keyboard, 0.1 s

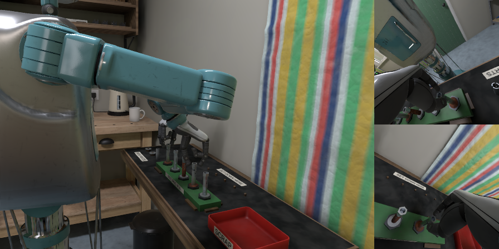R 36 303 846, 0 100 0, 100 0 2, 12, tips 15 28 124, 15 66 126, 6 43 74. L -63 304 1050, -1 100 -1, 71 1 70, 13, tips 15 -27 125, 15 -67 125, 6 -44 74. Base. Camera 422, 1 21 98, 100 -4 0

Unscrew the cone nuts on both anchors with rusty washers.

R> x1 thumb 0 1 0 index 0 -2 0 L> x1 thumb 0 -2 0 index 0 1 0
